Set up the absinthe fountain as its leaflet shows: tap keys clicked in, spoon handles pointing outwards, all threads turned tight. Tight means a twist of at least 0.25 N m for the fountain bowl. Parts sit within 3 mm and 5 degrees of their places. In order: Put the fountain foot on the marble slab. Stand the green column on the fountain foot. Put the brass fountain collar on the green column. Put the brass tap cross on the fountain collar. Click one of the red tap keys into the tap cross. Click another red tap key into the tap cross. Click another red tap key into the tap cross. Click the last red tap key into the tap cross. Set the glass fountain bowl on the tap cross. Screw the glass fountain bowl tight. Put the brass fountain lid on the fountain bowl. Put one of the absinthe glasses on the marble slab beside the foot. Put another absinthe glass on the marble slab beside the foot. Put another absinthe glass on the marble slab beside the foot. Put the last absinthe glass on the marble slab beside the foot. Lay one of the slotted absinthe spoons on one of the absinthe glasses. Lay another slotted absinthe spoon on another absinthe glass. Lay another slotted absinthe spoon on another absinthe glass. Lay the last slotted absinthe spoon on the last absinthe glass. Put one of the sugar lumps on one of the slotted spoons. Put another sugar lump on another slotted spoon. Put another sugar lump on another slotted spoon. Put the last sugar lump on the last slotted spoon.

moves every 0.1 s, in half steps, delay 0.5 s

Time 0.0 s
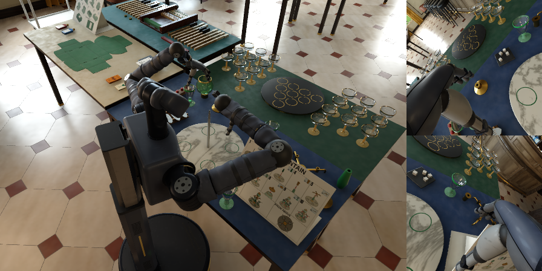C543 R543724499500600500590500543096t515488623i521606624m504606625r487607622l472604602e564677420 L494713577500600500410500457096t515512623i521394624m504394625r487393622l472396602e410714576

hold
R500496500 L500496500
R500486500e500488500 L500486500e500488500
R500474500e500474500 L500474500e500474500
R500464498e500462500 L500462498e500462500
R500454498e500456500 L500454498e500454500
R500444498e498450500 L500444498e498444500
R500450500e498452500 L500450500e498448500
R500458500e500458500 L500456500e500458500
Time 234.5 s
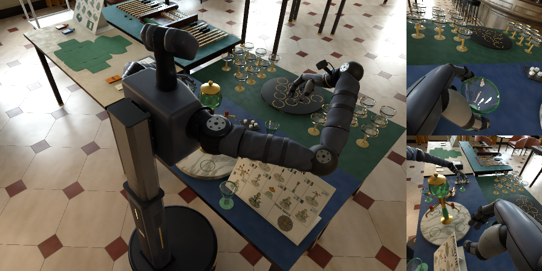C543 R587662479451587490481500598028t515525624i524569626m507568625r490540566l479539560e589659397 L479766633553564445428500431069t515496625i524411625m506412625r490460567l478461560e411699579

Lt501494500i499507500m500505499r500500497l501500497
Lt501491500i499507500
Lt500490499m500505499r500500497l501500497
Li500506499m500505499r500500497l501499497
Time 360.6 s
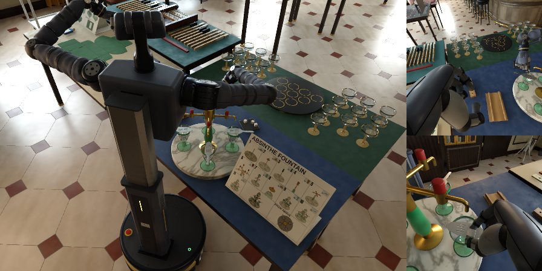C543 R511745565498587450400501505004t516533624i516559626m506545563r490543556l478542551e569689521 L404661600536587466431500428013t517473607i518434608m506456574r490460566l478461560e320654547

Rr500499502
R502508502
R502514502502500500500t501503499i501496499
R500512502t500501500i500499500r500500499
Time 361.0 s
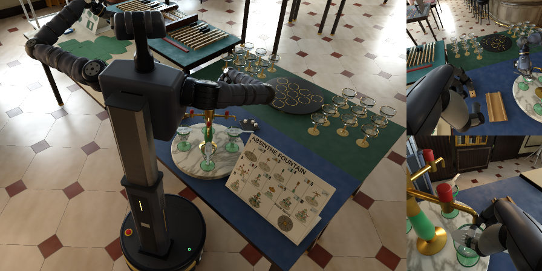C543 R509748562499587450400500503004t516533624i516559625m506545563r490543557l478542551e569689521 L404661600536587466431500428013t517473607i518434608m506456574r490460566l478461560e320654547

R500506500t500499500i500501500m500500499
Rt500498500i500502500
Rt500497500i500503500
R500500500t500496500i499505500
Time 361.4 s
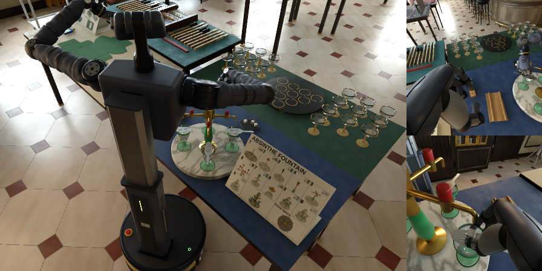C543 R509748562499587450400500503004t515533624i515560626m507544566r490542559l479541553e569690521 L404661600536587466431500428013t517473607i518434608m506456574r490460566l478461560e320654547

R500498502t500496500i499506500m500499503r500500502l500499502
R501480510m500498504r500500504
R500462518i500502500m500500507
R498454522r499500503l500500502
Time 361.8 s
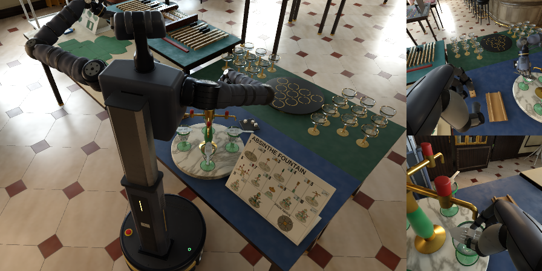C543 R509750562499587451400500503006t515531625i516561626m507544565r490542558l479541553e569690521 L404661600536587466431500428013t517473607i518434608m506456574r490460566l478461560e320654547

R500458520
R499474512m500500502r500500502l500500502
R500490504m500500502r500500502l500500502
hold
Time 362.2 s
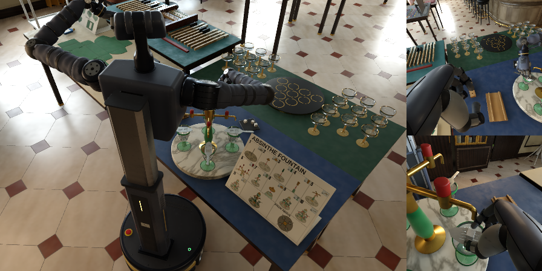C543 R510748563499587451400500503013t515527625i515567626m507543568r490541560l479540555e569690521 L404661600536587466431500428013t517473607i518434608m506456574r490460566l478461560e320654547

Rr500499501l500500502
R502502500500502500500t500499500r500499501
R516502502500514500500
R537502506500530500500
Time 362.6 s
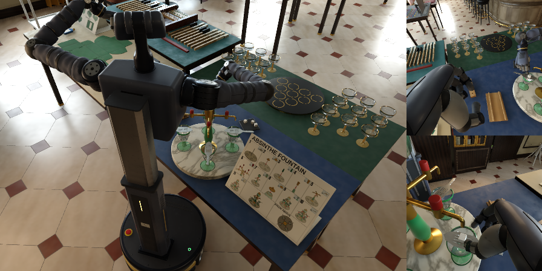C543 R509740567499587451400500503014t515527625i515568626m507543573r490541563l478540557e568687524 L404661600536587466431500428013t517473607i518434608m506456574r490460566l478461560e320654547

R557502508500546500500l501499500e536486444
R571502508500558500500
R575504508500564500500
R575506508500564500500
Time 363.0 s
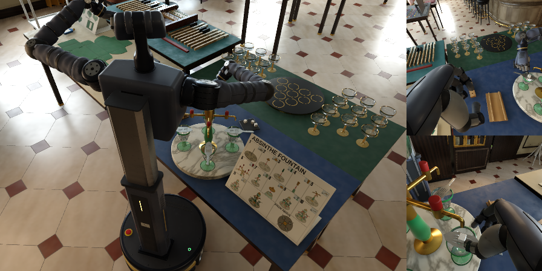C543 R510740567498587451400500504014t515526625i515568626m507543574r490541565l478540559e568687523 L404661600536587466431500428013t517473607i518434608m506456574r490460566l478461560e320654547

R574508510500562500500
R574514510500562500500
R573522508500564500500
R573528508500564500500e514482440
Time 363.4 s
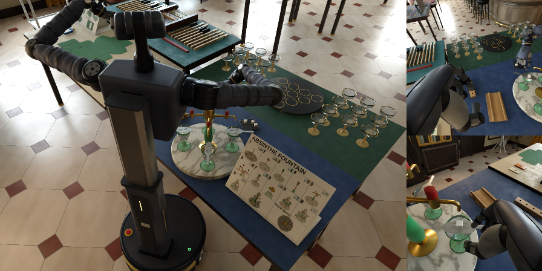C543 R522741569481587455408500540015t515526625i515568626m507543574r490540566l479539560e575685512 L404661600536587466431500428013t517473607i518434608m506456574r490460566l478461560e320654547

R573530508500562500500e510482447
R573532506502562500500e507488453
R571534506502564500500e505488455
R571534506500564500500
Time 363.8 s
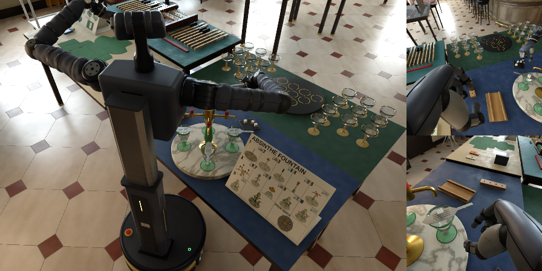C543 R537743572462587468437500578015t515526625i515568626m507543574r490540566l479539560e581682496 L404661600536587466431500428013t517473607i518434608m506456574r490460566l478461560e320654547

R571534506500562500500
R567534507500562500500
R559536508500556498500
R551538507500548498500
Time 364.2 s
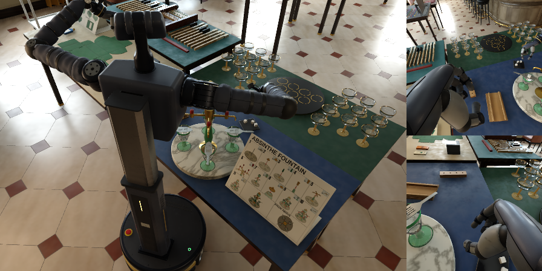C543 R555751575451587493485500599015t515526625i515568626m507543574r490540566l479539560e583678482 L404661600536587466431500428013t517473607i518434608m506456574r490460566l478461560e320654547

R543536505500540498500
R533532505500530498500e503486524
R519526506502520500500e500498518
R515524504502516502500e494524501
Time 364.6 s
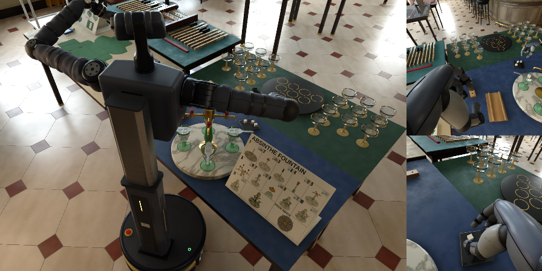C543 R568757577451586512526501597015t515526625i515568626m507543574r490540566l479539560e584677478 L404661600536587466431500428013t517473607i518434608m506456574r490460566l478461560e320654547

R518528500500516500500e491544487
R522528500500518498500
R520526502500518500500
R515530506500516500500
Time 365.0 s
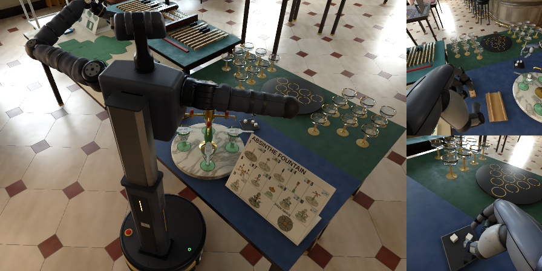C543 R576764578457587525550500587015t515526625i515568626m507543574r490540566l479539560e584676481 L404661600536587466431500428013t517473607i518434608m506456574r490460566l478461560e320654547

R505542512500512498500
R497546512500508500500
R497526508500504500500
hold
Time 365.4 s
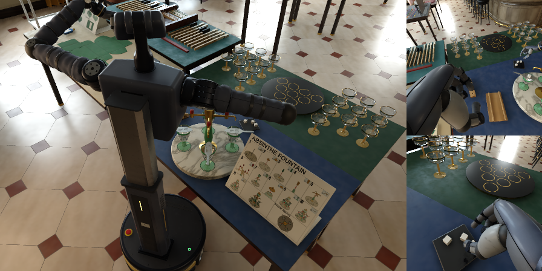C543 R580770579460586530560500580015t515526625i515568626m507543574r490540566l479539560e582683479 L404661600536587466431500428013t517473607i518434608m506456574r490460566l478461560e320654547

hold
hold
hold
hold
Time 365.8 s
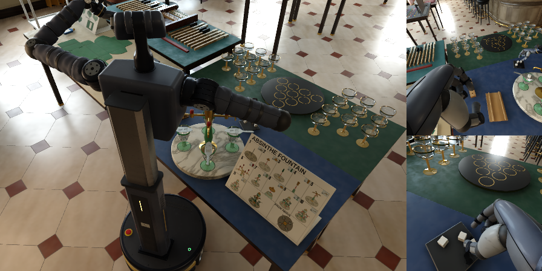C543 R581778581462586533566500575015t515526625i515568626m507543574r490540566l479539560e579692480 L404661600536587466431500428013t517473607i518434608m506456574r490460566l478461560e320654547

R500500502
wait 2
R487518507500506500500
R479536512500512500500
R481538510
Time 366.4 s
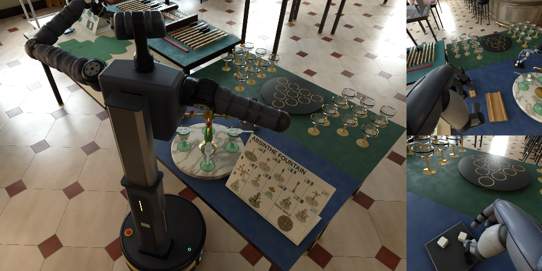C543 R581778581462587533566500575015t515526625i515568626m507543574r490540566l479539560e579693480 L404661600536587466431500428013t517473607i518434608m506456574r490460566l478461560e320654547

R491526509t500505500i500494500
R495514507t500506500i500493500
Ri501493500
R498502500500502500500t500505500i501492500
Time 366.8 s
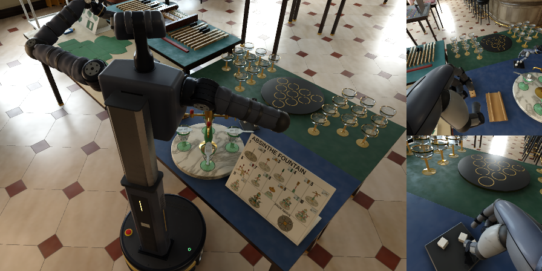C543 R579781583463586534568500573015t515526625i515568626m507543574r490540566l479539560e576699480 L404661600536587466431500428013t517473607i518434608m506456574r490460566l478461560e320654547

Rt500505500i501493500
Rt500501500i500496499
Rt500506498i501493497m500500499r500500499l500501499
Rt501510496i502489495m500500497r500500497l500500498
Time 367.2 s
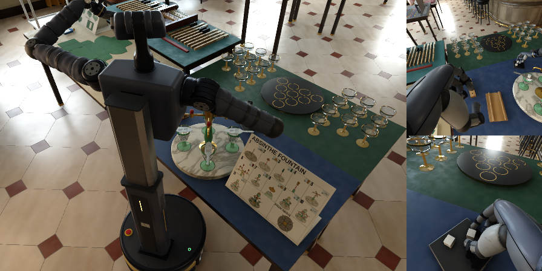C543 R577786584464587535570500572009t515529625i515564626m507543574r490540566l479539560e574703481 L404661600536587466431500428013t517473607i518434608m506456574r490460566l478461560e320654547

Rt501513496i502488496l501500497
Rm500500497r500500497l501501497
R500498500m500500497r500500497l501501497
R500490500m500500497
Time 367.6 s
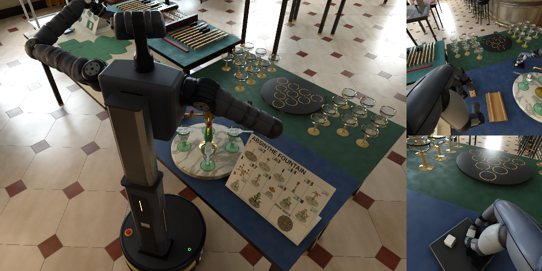C543 R577786584464587535571500571005t515531625i516559627m507544574r490540566l479539560e574704481 L404661600536587466431500428013t517473607i518434608m506456574r490460566l478461560e320654547

R500480500m500500497r500500497l500500498
R500468500
R500460500m500500497r500501497l500500498
R502470500
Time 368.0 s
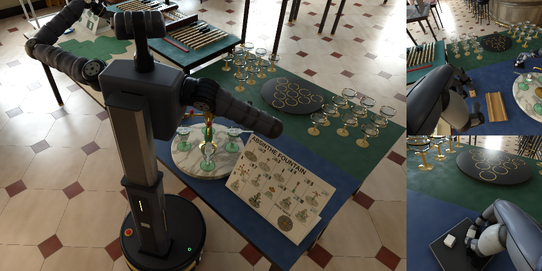C543 R577786584464587535571500571004t515532624i516558626m507544571r490540563l479539557e574704481 L404661600536587466431500428013t517473607i518434608m506456574r490460566l478461560e320654547

Rm500500497r500501498l500501498
hold
hold
Rm500501498r500501499l500501499
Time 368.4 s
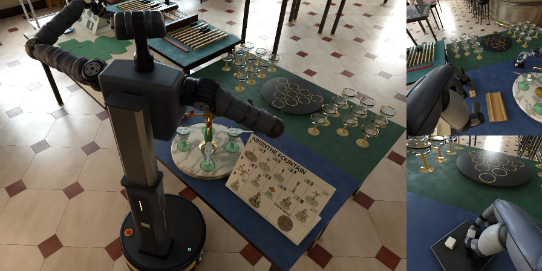C543 R577781584465587535571500571004t515532624i516558626m507544567r490540559l479540554e576700479 L404661600536587466431500428013t517473607i518434608m506456574r490460566l478461560e320654547

hold
R495486494500492500500
R489462487500480500500
R488446481500474500500
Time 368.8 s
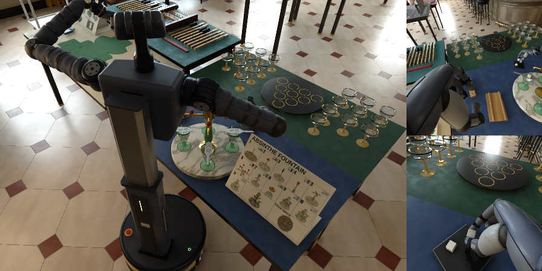C543 R577778584465587535571500571004t515532624i516558626m507544564r490541557l478541552e576699479 L404661600536587466431500428013t517473607i518434608m506456574r490460566l478461560e320654547

R488448479500474500500
R488454481500476500500
R488458481500476500500
R490458481498478500500
R486458479498474500500
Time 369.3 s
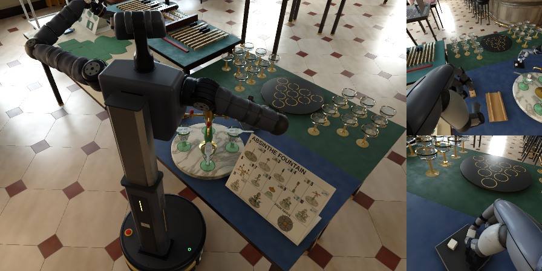C543 R576775583462587533566500576004t515532624i516558626m507545563r490542556l478542551e578695479 L404661600536587466431500428013t517473607i518434608m506456574r490460566l478461560e320654547

R481460476500468502500e501490474
R479458476500464502500e499496472
R479460472500460500500
R472458467502448500500
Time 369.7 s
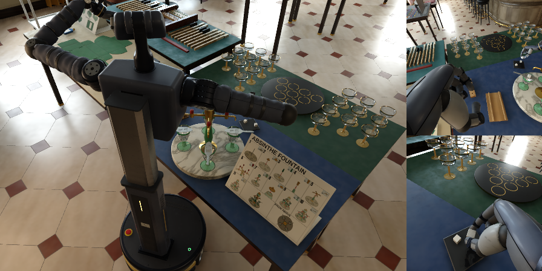C543 R573765579457587525551500586004t515532624i516558626m507545563r490542556l478542551e583681478 L404661600536587466431500428013t517473607i518434608m506456574r490460566l478461560e320654547

R467458457500438502500
R465458454500434502500
R463462452500432502500
R463462452500432500500
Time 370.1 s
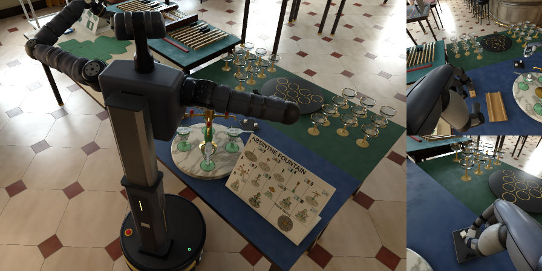C543 R569755573453587513528500596004t515532624i516558626m507545563r490542556l478542551e583676472 L404661600536587466431500428013t517473607i518434608m506456574r490460566l478461560e320654547

R463464452500432500500
R463472452498432500500
R462482450498432500500
R460494450498432500500
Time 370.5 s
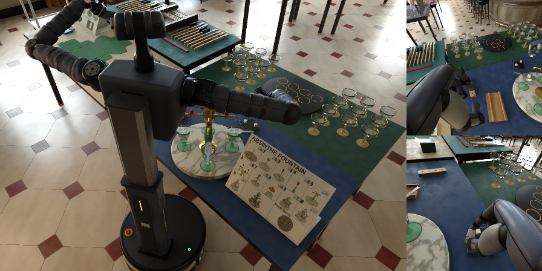C543 R562746562451587492483500599004t515532624i516558626m507545563r490542556l478542551e583675471 L404661600536587466431500428013t517473607i518434608m506456574r490460566l478461560e320654547

R460506450498434500500e497520530
R460514450498434500500e497518532
R460520450500434500500
R463522452500438500500
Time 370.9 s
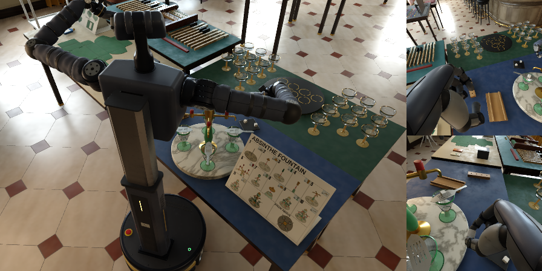C543 R555739553459587472443499582004t515532624i516558626m507545563r490542556l478542551e584676473 L404661600536587466431500428013t517473607i518434608m506456574r490460566l478461560e320654547

R467524453498446500500
R478528460498466500500
R489528471500484500500
R498518484
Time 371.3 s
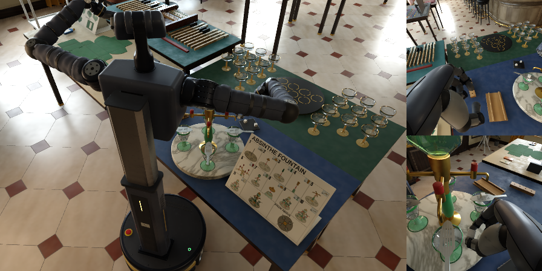C543 R547740541477587456411499545004t515532624i516558626m507545563r490542556l478542551e583679479 L404661600536587466431500428013t517473607i518434608m506456574r490460566l478461560e320654547

hold
hold
R500502500
R500508500
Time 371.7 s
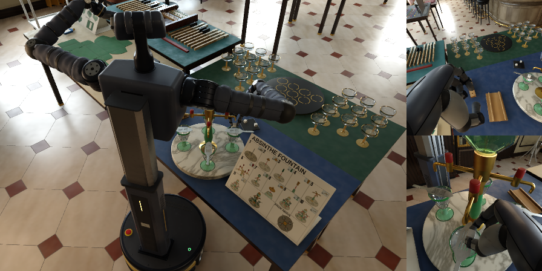C543 R541745531495587451400499508004t515532624i516558626m507545563r490542556l478542551e582683482 L404661600536587466431500428013t517473607i518434608m506456574r490460566l478461560e320654547

R502514498498500498500t501509497i501491497r500501500
R502512498t500503499i500497499
R502506500t500499500i500501500r500499500
R500502502t500498500i500502500r500499500
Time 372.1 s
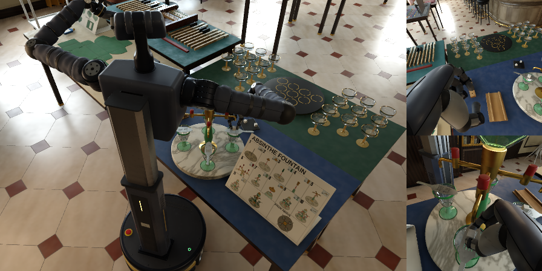C543 R541747529496587451400499506004t515532624i516558626m507545563r490542556l478542551e582684482 L404661600536587466431500428013t517473607i518434608m506456574r490460566l478461560e320654547

Rt500497500i500503500
Rt500496500i499504500
R500496502t500494500i499508500m500499505r500500503l500498504
R501480510t500498500i499506499m500499504r500499503l500499503
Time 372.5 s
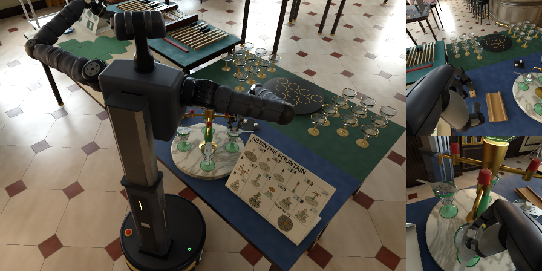C543 R541750529497586450400500506005t515532624i516559626m507545563r490543556l478542551e582685482 L404661600536587466431500428013t517473607i518434608m506456574r490460566l478461560e320654547

R500464518m499499508r500499507l501498506
R500456522m499500505
R500458520l500500503
R501474512i500499500m500500502r500500502l500500502
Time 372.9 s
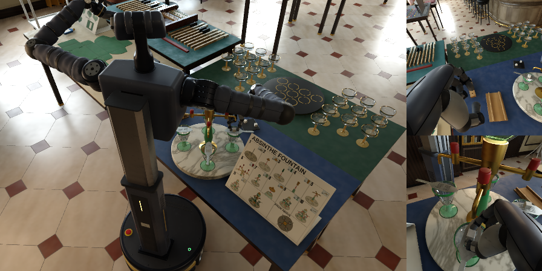C543 R541750529497586450400500506011t515528624i515563626m507545563r490542556l478542551e582685482 L404661600536587466431500428013t517473607i518434608m506456574r490460566l478461560e320654547

Rm500500502r500500502l500500502
R500500500m500500502
R500500500m500500502
Rm500500502r500500501
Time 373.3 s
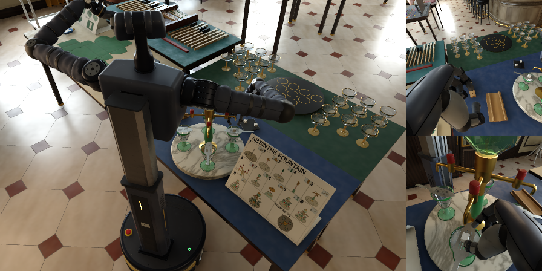C543 R541742533497587450400500506014t515526624i515568625m506543570r491541563l479539557e582684484 L404661600536587466431500428013t517473607i518434608m506456574r490460566l478461560e320654547

Lt501502504i499496505
Lt501512513i497484514
Lt501525517i497470516
Lt499529513i499468509
Lt499527504
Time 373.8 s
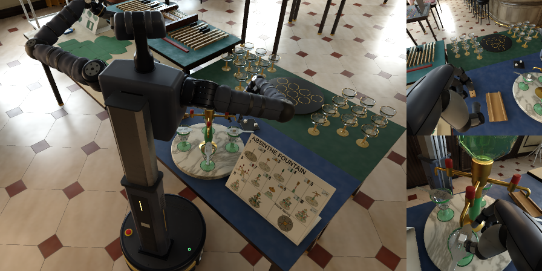C543 R541740534497587450400500506014t515526624i515568625m506543573r491541565l478539559e582684485 L404661600536587466431500428013t517473607i518434608m506456574r490460566l478461560e320654547

Lt497516499i501491498
Lt498508498
hold
hold
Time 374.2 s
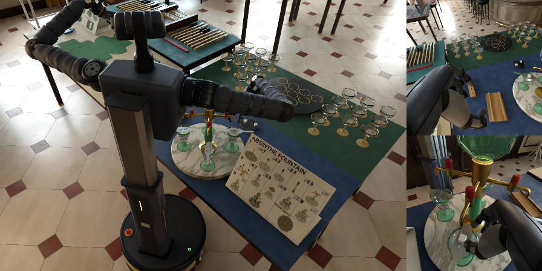C543 R541740534497587450400500506014t515526624i515568625m506543574r491541566l478539559e582684485 L404661600536587466431500428043t518491622i514409625m506456574r490460566l478461560e320654547

R499472510500508500500
R500442522500516500500
R500412534500524500500
R498392540500530500500
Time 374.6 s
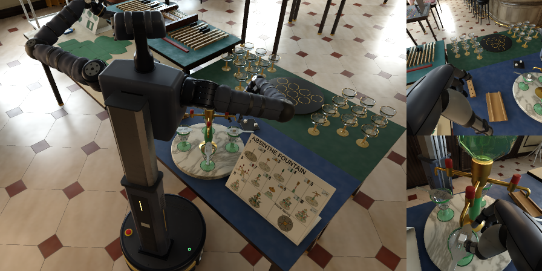C543 R541740534497586450400500506014t515526624i515568625m506543574r491541566l478539559e582684485 L404661600536587466431500428070t515512623i515398625m506456574r490460566l478461560e320654547

R499382544500534500500
R499382544500534500500e505468510
R499382544500534500500e503472514
R499382544500534500500e502474520
